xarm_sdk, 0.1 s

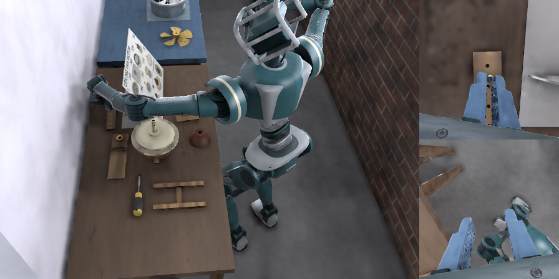R 427 -277 230, 1 1 -100, -66 -75 -1, 36. L 567 468 63, 22 -22 -95, -69 -72 1, 8. Base. Camera -716 919 1371, 49 -41 -76, -62 -79 3
right.set_servo_cartesian([426.9, -277.0, 230.0, -179.3, 0.2, -41.1])
right.set_gripper_position(280)
left.set_servo_cartesian([566.9, 467.6, 62.7, 179.4, -17.9, -43.7])
left.set_gripper_position(61)
base.move(0.0, 0.0, 0.0)

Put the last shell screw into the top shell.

right.set_servo_cartesian([426.7, -276.8, 230.1, -179.3, 0.2, -41.1])
left.set_servo_cartesian([531.7, 486.4, 83.5, 179.4, -17.9, -47.5])
left.set_gripper_position(0)
